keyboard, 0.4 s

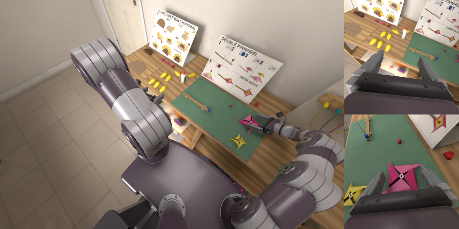R 512 745 364, -49 59 64, 79 -1 62, 94. L -99 572 447, 43 50 75, 88 -4 -47, 94. Base. Camera 794, 0 88 48, 100 0 0

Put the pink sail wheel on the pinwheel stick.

R> a6 f12 w2
